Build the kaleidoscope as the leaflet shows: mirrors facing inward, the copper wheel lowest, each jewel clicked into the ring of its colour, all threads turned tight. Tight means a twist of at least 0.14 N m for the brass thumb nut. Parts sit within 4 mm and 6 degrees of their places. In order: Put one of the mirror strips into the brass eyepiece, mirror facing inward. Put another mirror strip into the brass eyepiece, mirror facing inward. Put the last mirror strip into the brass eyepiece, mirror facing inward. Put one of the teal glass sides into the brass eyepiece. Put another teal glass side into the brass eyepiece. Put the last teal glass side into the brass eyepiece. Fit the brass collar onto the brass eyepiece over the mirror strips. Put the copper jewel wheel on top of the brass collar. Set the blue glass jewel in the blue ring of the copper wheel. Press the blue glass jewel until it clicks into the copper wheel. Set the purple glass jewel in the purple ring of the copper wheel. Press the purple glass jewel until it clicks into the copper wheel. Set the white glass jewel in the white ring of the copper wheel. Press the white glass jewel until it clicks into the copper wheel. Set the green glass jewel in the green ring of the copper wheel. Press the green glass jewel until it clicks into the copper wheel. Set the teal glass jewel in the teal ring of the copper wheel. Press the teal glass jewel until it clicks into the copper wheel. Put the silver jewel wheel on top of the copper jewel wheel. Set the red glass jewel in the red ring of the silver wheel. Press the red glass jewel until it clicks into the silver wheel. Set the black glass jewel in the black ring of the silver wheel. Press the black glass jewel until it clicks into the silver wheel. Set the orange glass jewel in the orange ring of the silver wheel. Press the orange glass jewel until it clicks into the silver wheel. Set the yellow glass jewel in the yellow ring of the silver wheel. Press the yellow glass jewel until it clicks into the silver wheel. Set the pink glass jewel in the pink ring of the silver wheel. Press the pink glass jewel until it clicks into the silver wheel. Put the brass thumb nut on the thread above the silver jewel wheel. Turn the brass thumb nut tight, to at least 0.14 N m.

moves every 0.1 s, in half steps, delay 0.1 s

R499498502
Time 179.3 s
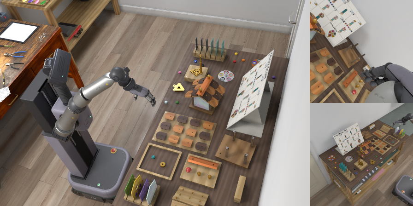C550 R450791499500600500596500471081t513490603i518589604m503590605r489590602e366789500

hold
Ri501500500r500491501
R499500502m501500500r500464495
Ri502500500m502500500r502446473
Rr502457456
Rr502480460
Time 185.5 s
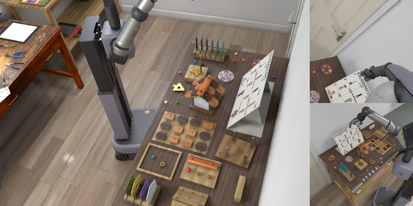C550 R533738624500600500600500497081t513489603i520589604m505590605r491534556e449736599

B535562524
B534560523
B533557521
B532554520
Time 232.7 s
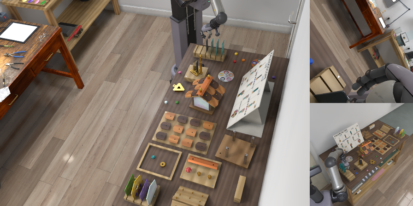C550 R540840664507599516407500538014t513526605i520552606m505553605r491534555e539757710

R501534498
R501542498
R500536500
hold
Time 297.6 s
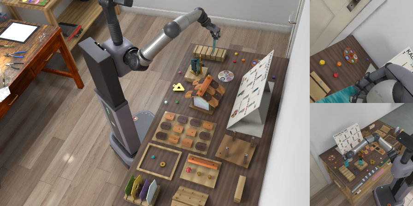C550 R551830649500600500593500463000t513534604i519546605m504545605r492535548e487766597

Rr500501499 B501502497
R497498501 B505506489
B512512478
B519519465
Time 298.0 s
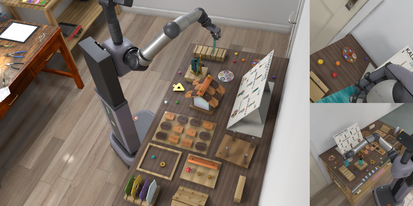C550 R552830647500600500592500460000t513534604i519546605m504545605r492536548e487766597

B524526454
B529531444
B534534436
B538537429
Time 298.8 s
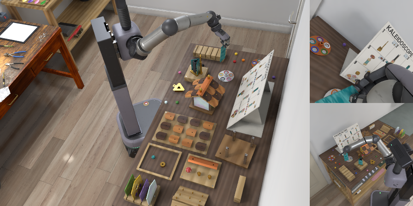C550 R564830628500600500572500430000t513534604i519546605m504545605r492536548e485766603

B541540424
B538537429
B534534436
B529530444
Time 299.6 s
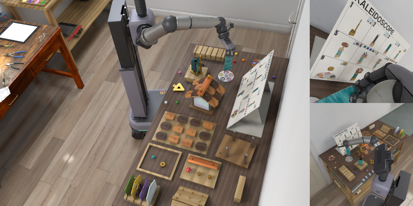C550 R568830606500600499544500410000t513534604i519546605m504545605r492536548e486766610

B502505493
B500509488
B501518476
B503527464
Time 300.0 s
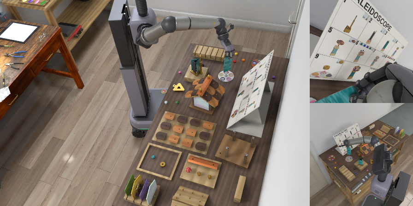C550 R566831603500600500539500408000t512534604i519545605m504545605r491537547e484766612

B505535453
B507542443
B508548434
B508552428
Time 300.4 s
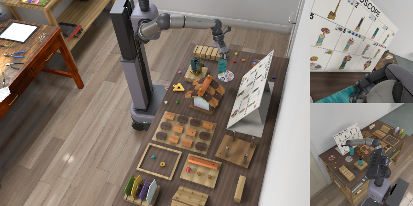C550 R556830599500600500524500403000t512534604i519545605m504545605r492537547e476766621

B509555424
B510557421
B510558420
B509557421
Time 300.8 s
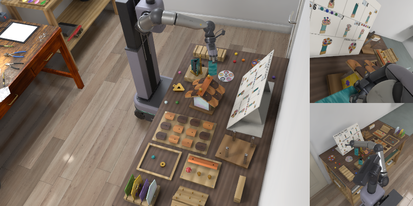C550 R540830596500600500501500400000t512534604i519545605m504545605r492537547e468766635

B509555424
B508551429
B507546436
B506541444
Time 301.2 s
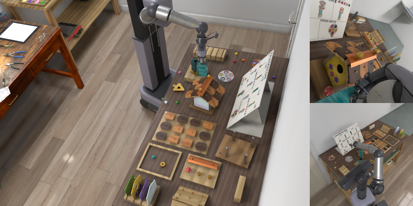C550 R527830596500600500482500402000t512534604i519545605m504545605r492537547e463766646

B505534453
B504527463
B502518475
B501509487
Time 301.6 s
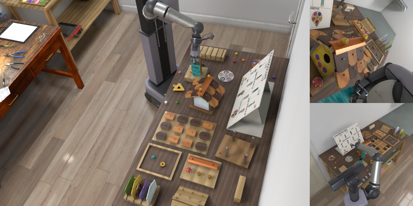C550 R518830597500600500470499405000t512534604i519545605m504545605r492537547e462766656

hold
hold
hold
hold
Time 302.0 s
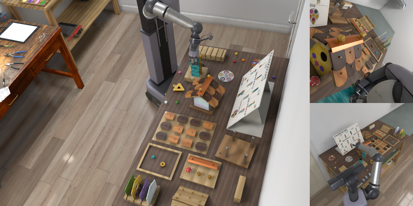C550 R517830597500600500468500405000t512534604i519545605m504545605r491537547e461766658

hold
hold
hold
R499478502500480500500
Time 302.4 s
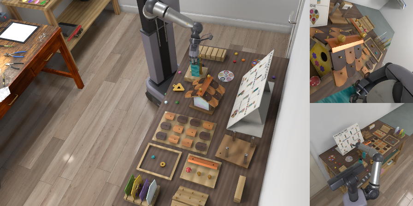C550 R517830597500600500468500405000t512534604i519545605m504545605r492537547e461766658

R498456504500460500500
R496438505498436499500
R492434508497424501500
R487438510497416501500e402512494
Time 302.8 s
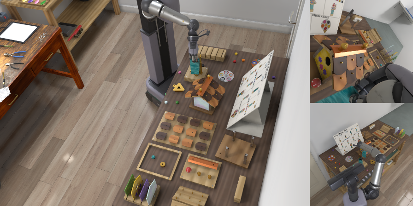C550 R516822597500600499499499400000t512534604i519545605m504545605r491537547e452765658

R483446510498416499500
R473462512498418499500
R468478514498420499500
R464496517498422499500
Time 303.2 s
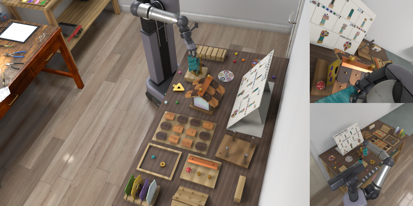C550 R512815599501600498546498411000t512534604i519545605m504545605r492537547e435770657

R464510517498424499500
R469518517498426499500
R473522517500428500500e452568481
R478526516500430500500
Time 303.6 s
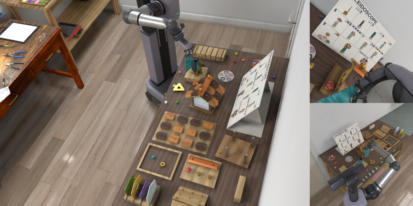C550 R507818601502600498579497439000t512534604i519545605m504545605r492537547e423780654

R481528518500430500500
R488532523498428499500
R495532526498426499500
R502532529498424499500
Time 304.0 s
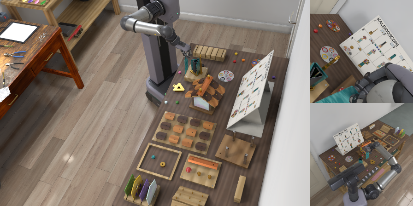C550 R504822604503600499596497471000t512534604i519545605m504545605r492537547e420787652

R512532532498422499500
R520534533501418498500
R529534534501416498500
R533534534501418498500
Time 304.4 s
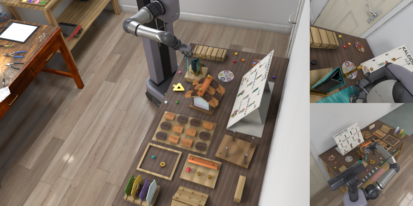C550 R507829610504600501597496523000t512534604i519545605m504545605r492537547e426790648

R533532534499426497500
R529532533501438498500
R523530528501450498500
R516520518500468500500
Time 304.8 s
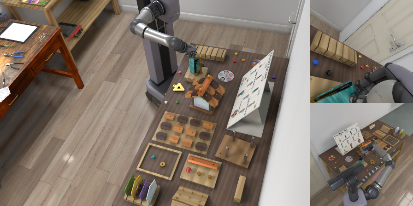C550 R512835615504600503581495559000t512534604i519545605m504545605r492537547e436791644

hold
hold
hold
hold
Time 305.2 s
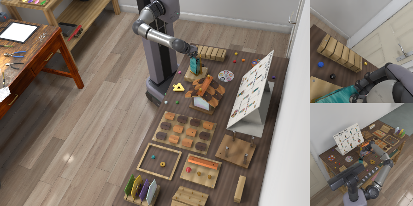C550 R513836616504600503576495564000t512534604i519545605m504545605r492537547e438791644

Rt501510497r500499500
hold
hold
Rr500499501
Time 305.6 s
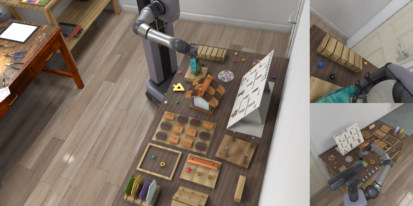C550 R513836616504600503576495564000t512534605i519545605m504545605r492536547e438791644

hold
Rr500499501
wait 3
R501500503
R501502503500502500500
R503504503500504500500
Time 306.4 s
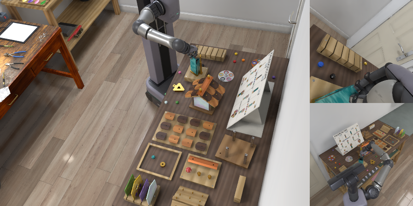C550 R513836616504600503577495564000t512534605i519545605m504545605r492534548e438791644

R503504503
R503504503500504500500
R503504503
R501504503
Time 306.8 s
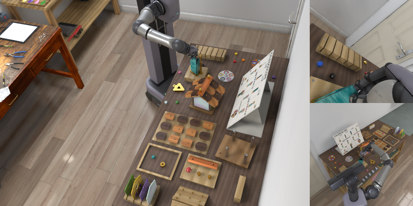C550 R513837616504600503578495562000t512534605i519545605m504545605r492534548e438792644

R501504503
R501504503
R501504503
R501506503
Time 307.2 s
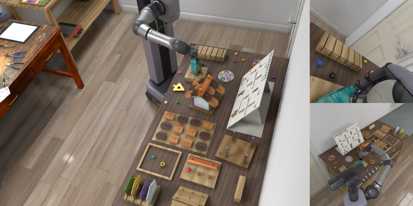C550 R513838616504600503578495562000t512534605i519545605m504545605r492534548e438792644

R501508503
R499510502
R499512502
R499514502
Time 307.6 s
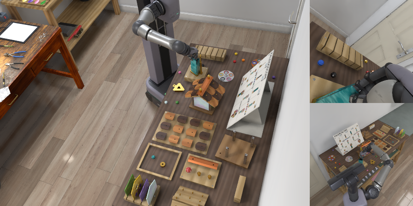C550 R513840616504600503578495562000t512534605i519545605m504545605r492534548e438792644

R501514503
R501510503
hold
hold
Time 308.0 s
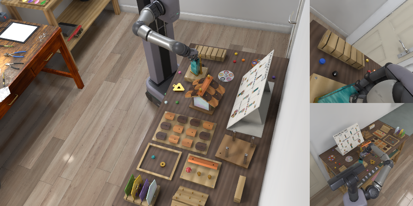C550 R513842616504600503578495562000t512534605i519545605m504545605r492534548e438793643

hold
Rt501508498i499496499m500496498r500499500
Rt500503499i500499499m500499499
Rt500499500i500501500m500501500r500501500
Rt500498500i500502500m500502500r500501500
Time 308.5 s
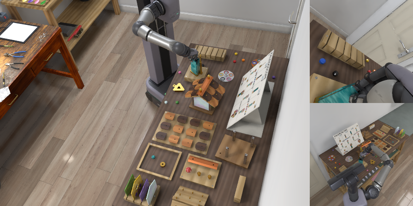C550 R513842616504600503578495562000t512533605i519546605m504546605r492534548e438793643

Rt500497500i500503500m500503500
Rt500496500i500504500m500504500
Rt500494500i500505500m500505500r500499503
Rr500499505
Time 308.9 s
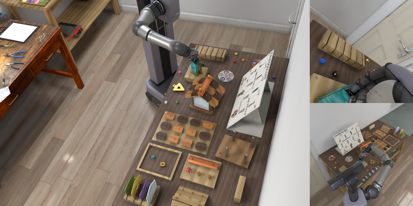C550 R513842616504600503578495562007t512530605i519550605m505550605r492535548e438793643

Rm501502500
Ri501501500r500500504
Rr500500503
hold
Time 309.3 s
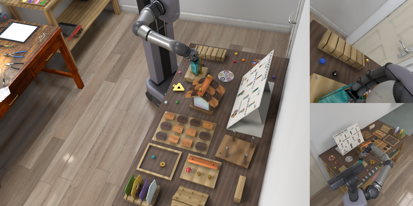C550 R513842616504600503578495562014t512526605i519552605m505552605r492534553e438793643

R501496503
R499484502r500500501e496504500
R499470502
R499460502
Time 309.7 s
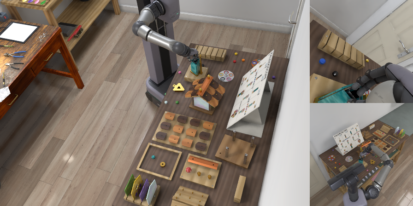C550 R513842616504600503578495562014t512526605i520553605m505552605r492534555e438793643

R501458503
R500468504
hold
R501494503
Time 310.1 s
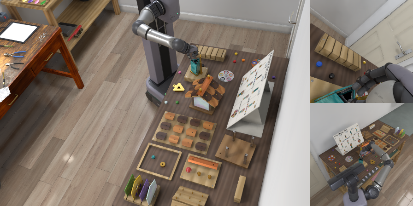C550 R513835616504600503578495562014t512526605i520553605m505552605r492534556e437792644

hold
hold
hold
R470508500497502501500t500493500i500507500m500508500
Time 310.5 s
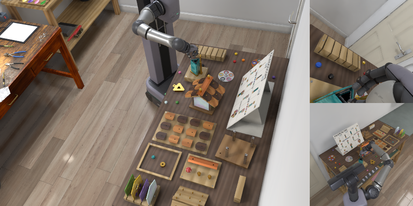C550 R513835616504600503578495562014t512526605i520553605m505552605r492534556e438792644

R438518492497506501500t500484500i500516500m500516500
R403528482497512503500t501477500i500523500m500523500
R388536466498514505500t501475500i500524500m500524500
R395542441498518505500
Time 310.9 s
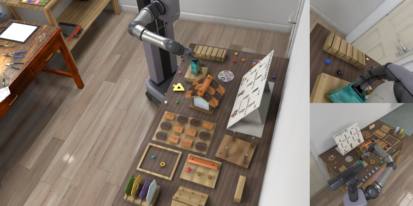C550 R502838614503600501581497559051t512508605i520571606m506571606r492534556e430794645

R412548416497520507500t500491499
R442564403497522507500
R468580403496520509500
R487594425495518507500
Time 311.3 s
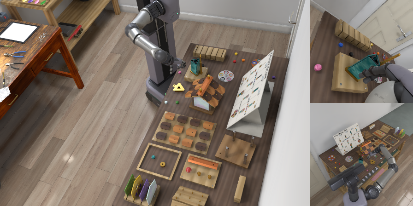C550 R488848600500600500587500549075t513495605i520583606m506583605r492534556e426798646

R495598452495514507500
R498588475496512505500
R500572491
R501546498
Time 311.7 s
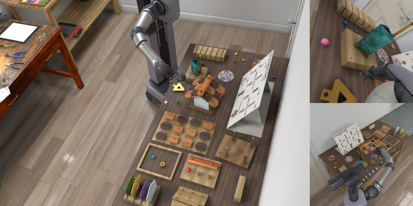C550 R487865591496600498591504541076t513495605i520583606m506583605r492534556e434803642

hold
hold
R501498503500502500500
hold
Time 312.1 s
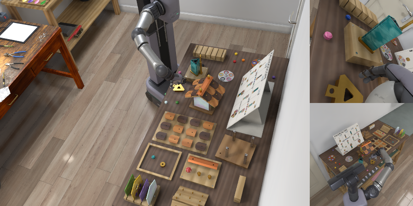C550 R487868591496600498591505540076t513495605i520583606m506583605r492534556e434804642

hold
hold
R500516500
R500534500
R502544501
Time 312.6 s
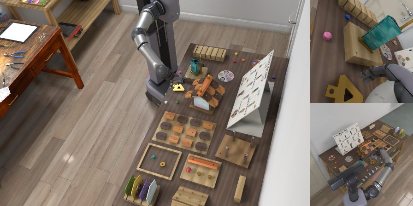C550 R487869591496600498592504540076t513495605i520583606m506583605r492534556e434804642

R502538501
R501522503
hold
hold
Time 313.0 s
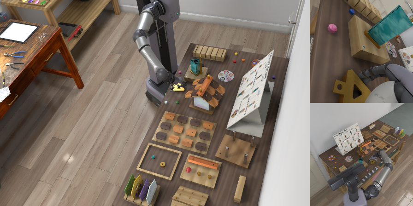C550 R487876590496600498592505540076t513495605i520583606m506583605r492534556e436807641

hold
Rt500503500i498500500m498494500
Rt501509501i498494501
Rt502515502m498494500
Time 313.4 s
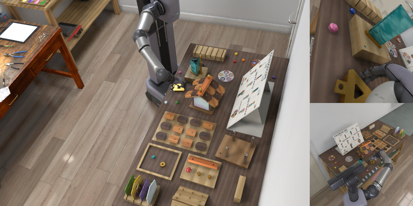C550 R487876590496600498592504540070t513498605i519582606m504579605r492534556e436807641

Rt502515501i500493501m499495500
Rt502514501i500493501m499495501
Rt501515500m499495500
Rt501515500
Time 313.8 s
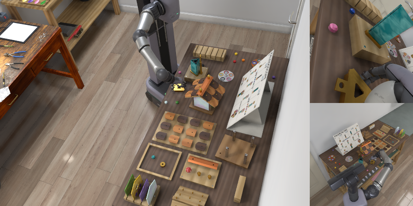C550 R487876590496600498592504540060t515506606i519578607m503578606r492534556e436807641

hold
Rm500494500
hold
Rt500514499
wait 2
R501486503
R501474503
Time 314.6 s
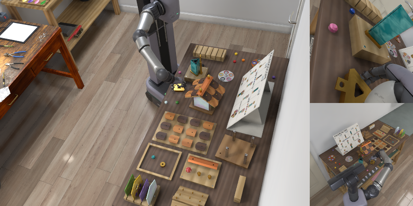C550 R487876590496600498592504540060t515506606i518579607m502578606r492534556e436807641

R501460503
R501458503
R501468503
hold
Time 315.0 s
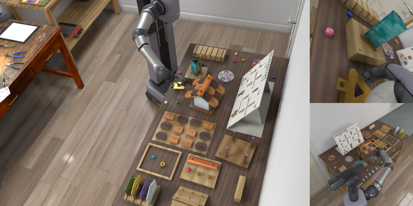C550 R487871590496600498592505540060t515506606i518579607m502578606r492534556e435805642

hold
hold
R501476503500516500500e477496507
R503454503498532499500
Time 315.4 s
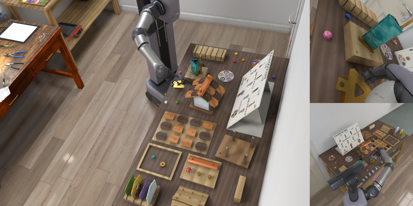C550 R487869590496600498592505540060t515506606i518579607m502578606r492534556e435804642

R504436506498550499500
R505430509498560499500
R507434510500564500500
R509438508501564498500
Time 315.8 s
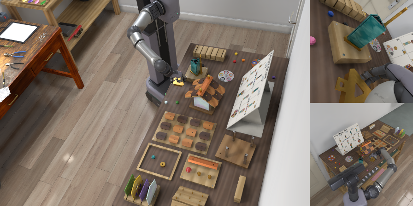C550 R487859591495600499599505512060t515507606i518579607m502578606r492534556e424800646

R511444509501562498500
R512450512501560498500
R514454513500558500500
R513458515500558500500
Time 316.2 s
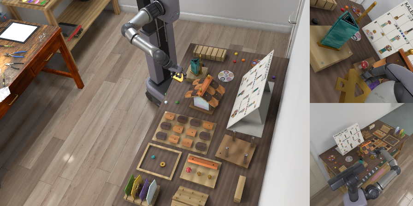C550 R489850592496600500597504476060t515507606i518579607m502578606r492534556e417797650

R516460514500556500500e484490512
R515462515500554500500
R517464516500554500500
R517466516500554500500
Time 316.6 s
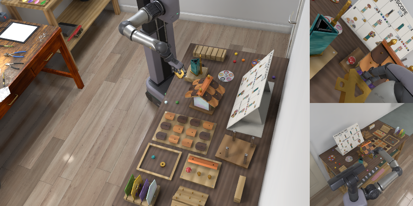C550 R491843595496600502584504446060t515507606i518579607m502578606r492534556e415795652

R519466517498556499500
R521468518498556499500
R522468519499558497500
R525470522501560498500
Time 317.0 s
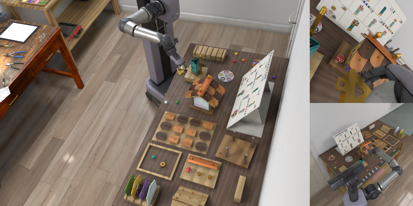C550 R494839597496600502565504425060t515507606i518579607m502578606r492534556e416791653

R526470525500564500500
R529470528500568500500e555440504
R535470530500574500500e567438506
R539472535500580500500e583438506
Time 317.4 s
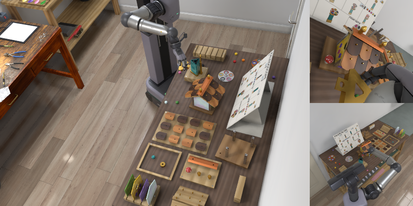C550 R498834600498600503534504406060t515507606i518579607m502578606r492534556e423781654

R544470539498584499500
R549472543498588499500
R552470547498590499500
R555472548500590500500
